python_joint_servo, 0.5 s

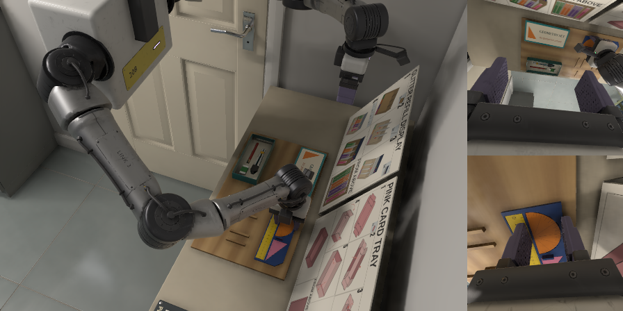R joints 59 29 -81 84 66 -77 -35, 543 -129 29, 0 7 -100, 100 0 0, 43. L joints 88 19 -73 76 84 -105 56, 606 84 350, 0 0 -100, 0 -100 0, 94. Torso joints 404. Base. Camera 663 -805 1048, -25 61 -75, 93 37 -1
right.servo_j([1.026, 0.499, -1.413, 1.458, 1.146, -1.350, -0.615])
right.gripper.move(0.043)
left.servo_j([1.541, 0.329, -1.277, 1.323, 1.471, -1.839, 0.976])
left.gripper.move(0.094)
torso.move(0.404)
base.move(0.000, 0.000, 0.000)

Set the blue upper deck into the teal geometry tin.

right.servo_j([1.024, 0.540, -1.372, 1.515, 1.135, -1.396, -0.208])
right.gripper.move(0.016)
left.servo_j([1.541, 0.330, -1.276, 1.324, 1.471, -1.840, 0.977])
